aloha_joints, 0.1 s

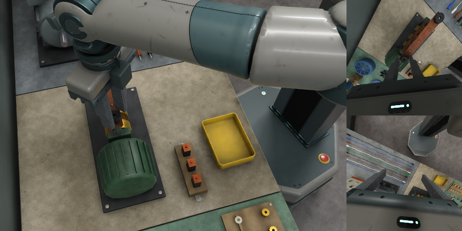R joints 125 64 -80 137 -47 105 -99, 323 -301 398, 0 0 -100, 0 100 0, 128. L joints 101 9 -104 67 -76 83 -3, 713 19 197, 0 1 -100, -86 -52 0, 35. Torso joints 725. Camera 809 380 763, -29 -45 -85, -85 52 2
[1.761, 0.163, -1.822, 1.172, -1.318, 1.446, -0.058, 0.27, 2.189, 1.118, -1.389, 2.398, -0.823, 1.832, -1.730, 1.00, 0.725]

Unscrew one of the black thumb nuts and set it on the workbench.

[1.738, 0.170, -1.780, 1.179, -1.356, 1.469, -0.605, 0.27, 2.190, 1.118, -1.389, 2.398, -0.823, 1.832, -1.730, 1.00, 0.725]
